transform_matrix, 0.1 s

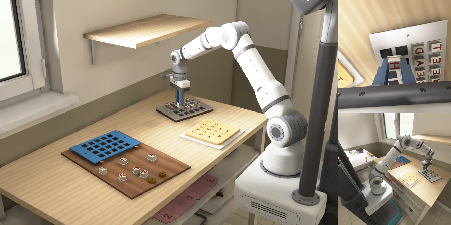R 647 -197 71, 0 0 -100, 90 -43 0, 22. Base. Camera -370 1370 834, 52 -76 -40, -82 -57 0
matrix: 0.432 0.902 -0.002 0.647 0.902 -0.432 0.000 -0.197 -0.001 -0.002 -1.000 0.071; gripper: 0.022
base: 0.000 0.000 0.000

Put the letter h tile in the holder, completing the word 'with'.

matrix: 0.360 0.933 0.003 0.655 0.933 -0.360 -0.007 -0.224 -0.006 0.005 -1.000 0.063; gripper: 0.000
